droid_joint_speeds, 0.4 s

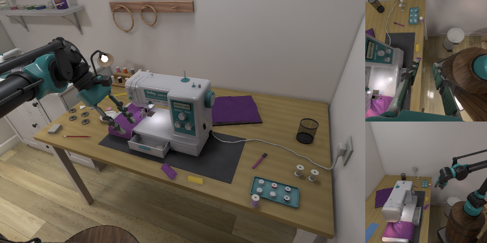R joints -82 -13 97 -29 94 -58, 384 308 360, 46 -14 -87, -61 -76 -20, 37. Camera 558 -280 795, 2 79 -62, 99 -9 -10

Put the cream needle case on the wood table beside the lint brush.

[0.24, 0.27, 0.33, 0.36, -0.16, 0.44, 0.68]
